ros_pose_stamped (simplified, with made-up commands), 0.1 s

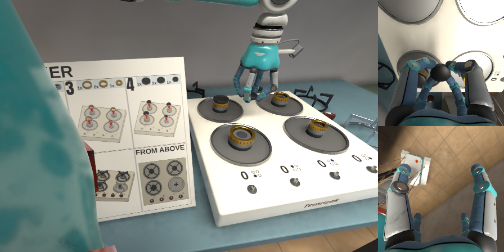R 304 -368 347, 1 1 -100, -49 -87 -1, 126, tips 0 -73 123, 72 0 123, 0 72 123, -72 0 123. L 501 274 139, 0 -1 -100, 29 -96 0, 29, tips 0 20 121, 22 0 121, 0 -22 122, -21 0 122. Base. Head 52 38. Camera 130 68 340, 49 62 -61, 78 -62 0
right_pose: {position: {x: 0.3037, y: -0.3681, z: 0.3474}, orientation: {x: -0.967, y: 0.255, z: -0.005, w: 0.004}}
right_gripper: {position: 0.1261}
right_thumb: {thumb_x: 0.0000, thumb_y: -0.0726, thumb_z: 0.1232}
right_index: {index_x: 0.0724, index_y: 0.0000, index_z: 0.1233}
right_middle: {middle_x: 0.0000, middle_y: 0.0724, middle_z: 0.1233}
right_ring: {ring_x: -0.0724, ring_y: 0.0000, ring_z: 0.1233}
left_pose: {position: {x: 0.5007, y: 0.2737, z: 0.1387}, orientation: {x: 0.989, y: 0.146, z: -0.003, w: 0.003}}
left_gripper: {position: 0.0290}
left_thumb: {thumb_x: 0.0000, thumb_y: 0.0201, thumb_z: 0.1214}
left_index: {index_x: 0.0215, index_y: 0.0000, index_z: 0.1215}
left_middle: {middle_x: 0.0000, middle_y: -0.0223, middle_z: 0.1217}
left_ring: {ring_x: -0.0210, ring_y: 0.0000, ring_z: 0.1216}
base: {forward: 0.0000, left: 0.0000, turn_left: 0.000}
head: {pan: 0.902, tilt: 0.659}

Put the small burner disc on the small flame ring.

right_pose: {position: {x: 0.3037, y: -0.3681, z: 0.3473}, orientation: {x: -0.967, y: 0.255, z: -0.004, w: 0.004}}
left_pose: {position: {x: 0.5271, y: 0.2265, z: 0.1371}, orientation: {x: 0.989, y: 0.146, z: -0.001, w: 0.003}}
left_gripper: {position: 0.0140}
left_thumb: {thumb_x: 0.0000, thumb_y: -0.0092, thumb_z: 0.1000}
left_index: {index_x: -0.0190, index_y: 0.0000, index_z: 0.0875}
left_middle: {middle_x: 0.0000, middle_y: 0.0190, middle_z: 0.0874}
left_ring: {ring_x: 0.0190, ring_y: 0.0000, ring_z: 0.0886}
base: {forward: 0.0003, left: 0.0000, turn_left: 0.000}
head: {pan: 0.900, tilt: 0.658}
